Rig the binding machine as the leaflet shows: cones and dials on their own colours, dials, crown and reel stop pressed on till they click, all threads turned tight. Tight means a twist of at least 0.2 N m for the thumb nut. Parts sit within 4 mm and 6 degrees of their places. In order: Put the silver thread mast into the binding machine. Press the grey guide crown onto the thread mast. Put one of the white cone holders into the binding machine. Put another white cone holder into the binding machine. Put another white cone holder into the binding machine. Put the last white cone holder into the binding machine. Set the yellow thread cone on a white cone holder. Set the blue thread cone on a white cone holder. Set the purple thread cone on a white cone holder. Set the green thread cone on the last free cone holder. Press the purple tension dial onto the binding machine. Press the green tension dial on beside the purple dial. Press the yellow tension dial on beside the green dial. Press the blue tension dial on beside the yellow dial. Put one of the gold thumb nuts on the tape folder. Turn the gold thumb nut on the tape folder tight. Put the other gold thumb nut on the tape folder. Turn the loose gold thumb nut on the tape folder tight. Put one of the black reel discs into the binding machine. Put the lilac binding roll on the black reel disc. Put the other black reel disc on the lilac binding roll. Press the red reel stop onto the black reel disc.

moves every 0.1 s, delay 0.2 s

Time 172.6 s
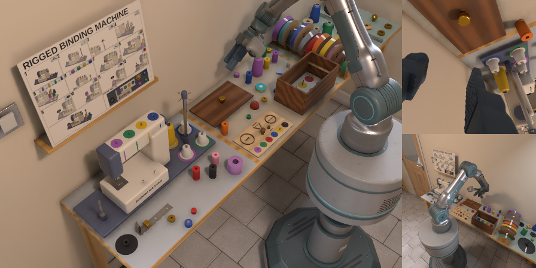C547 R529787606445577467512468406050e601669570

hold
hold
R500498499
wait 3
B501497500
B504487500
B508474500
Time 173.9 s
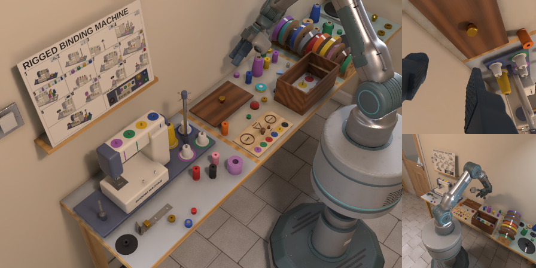C547 R537787615445577467512468406050e607669578

B518438500
B517441500
B515448499
B513457499
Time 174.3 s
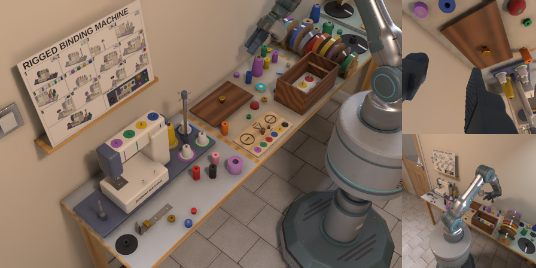C547 R556787637445577467512468406050e628669601

B509469500
B505482500
hold
hold
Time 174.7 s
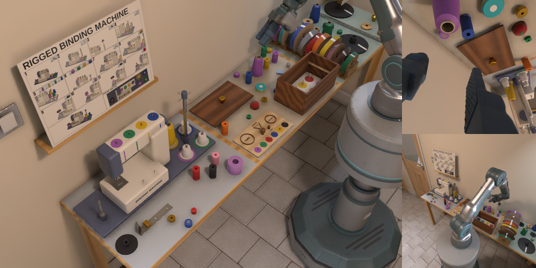C547 R566787648445577467512468406050e638669612

hold
hold
R501499500
hold
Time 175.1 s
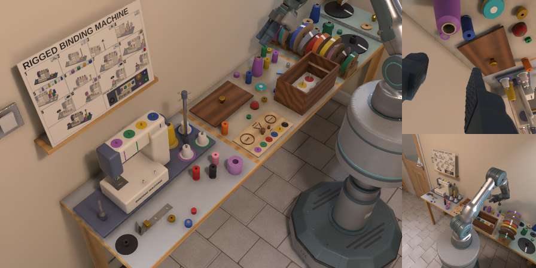C547 R566787647445577467512468406050e638669612

hold
R505498504501502500500
R510498511501504500500
R519497523502507500500
R527497533504510499500
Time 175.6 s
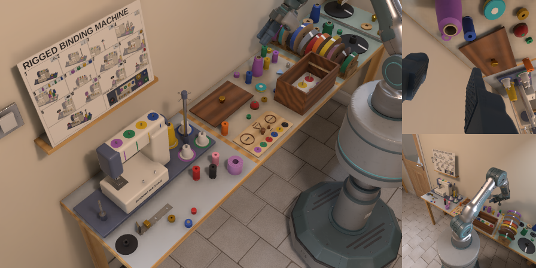C547 R567787649445577469510469405050e639669612

R535496543505514499500
R539495548505516499500
R542495552506517499500
R542495553506517499500
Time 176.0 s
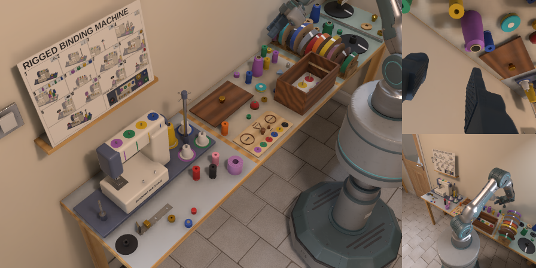C547 R579786663441579482495474404050e645667614

R542496552506517499500
R542497552506517499500
R542498552505518499500
R542499552504518499500
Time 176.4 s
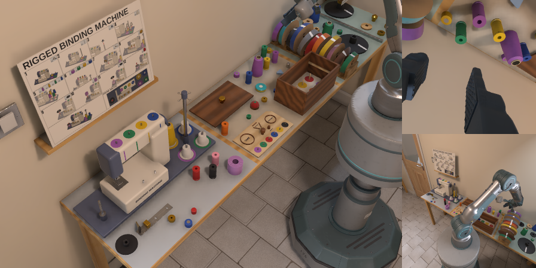C547 R598784688440580504469482407050e657667618

R542502552504517500500
R541505551504517500500
R541510551503517500500
R540514550503518500500
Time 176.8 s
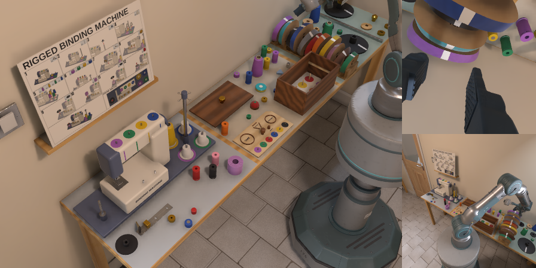C547 R613785707443580520449486415050e663669622

R540518550503518500500
R539519549504517500500
R539521549504517500500
R539521547503517500500
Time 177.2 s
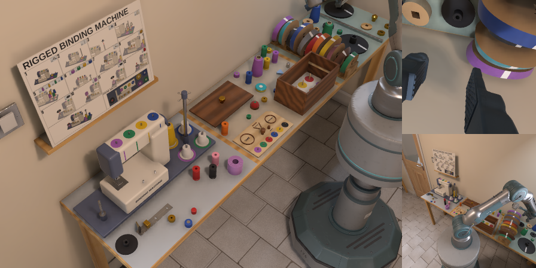C547 R632793731451579538428488431050e671680633

R535520542503515500500
R529516536503513499500
R520511525503510499500
R512506515502506500500
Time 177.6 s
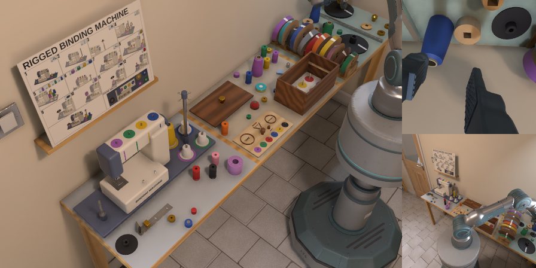C547 R646801747459577548417490446050e675690639

R505502506501503500500
hold
hold
hold
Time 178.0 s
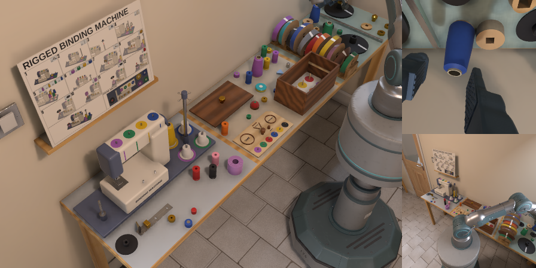C547 R651804753463577553412491453050e676696642

hold
hold
R499498498
hold
R499498498
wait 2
R498502501
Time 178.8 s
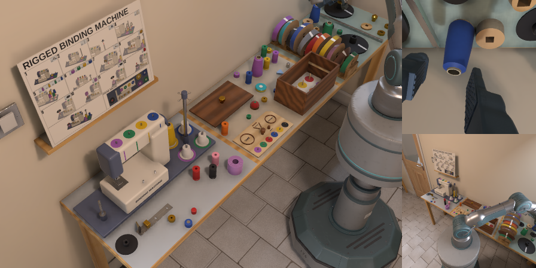C547 R650803753464577553412491453050e676696642

R495507504
R492513508
R490518511
R490519513
R490518512
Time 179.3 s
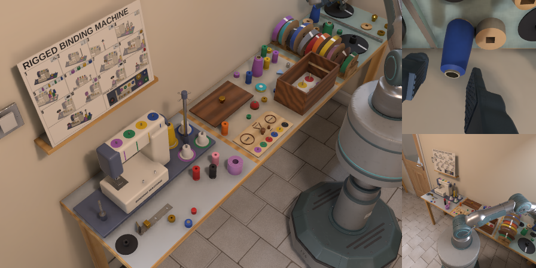C547 R649807755464577553412491452050e675700644

R492513509
R495509506
R499504503
R501500501
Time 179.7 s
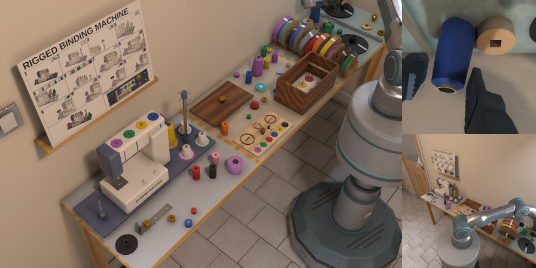C547 R645814760464577552412491452050e673710647

R502498499
hold
hold
R499498498500500500484
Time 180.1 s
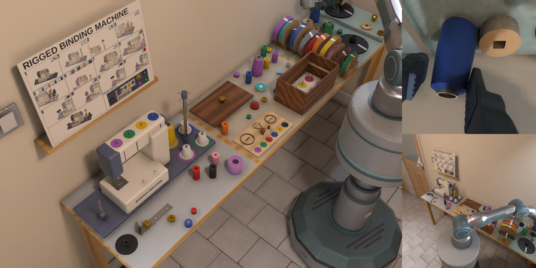C547 R645816762464577553412491452050e673713648

hold
hold
hold
hold
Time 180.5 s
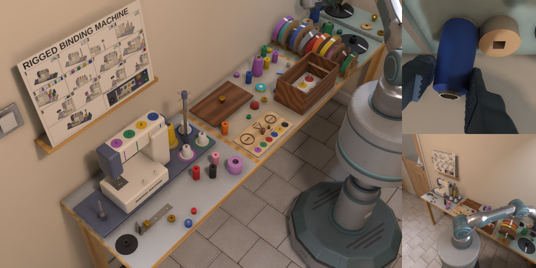C547 R645816762464577553412491453041e673713648

hold
R501492499501500500490
R501485499501500499500
R500477498501499499500
R497471494501497498500
